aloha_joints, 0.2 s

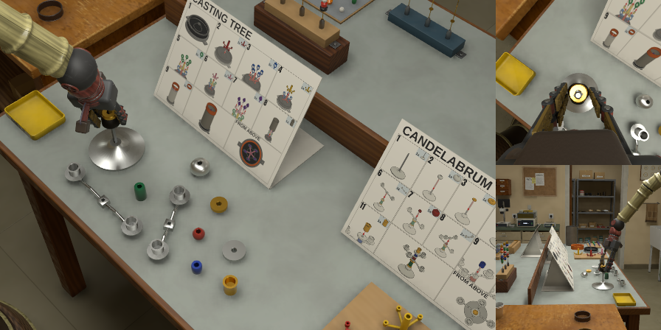R joints 18 11 39 92 40 33 -98, 612 -83 123, 27 28 -92, 73 -68 1, 46. Torso joints 244. Camera 201 -1184 1382, 37 50 -78, 81 -58 1
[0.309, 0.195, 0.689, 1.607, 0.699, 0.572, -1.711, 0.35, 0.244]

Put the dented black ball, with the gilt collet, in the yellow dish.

[0.311, 0.160, 0.647, 1.622, 0.644, 0.624, -1.646, 0.25, 0.244]
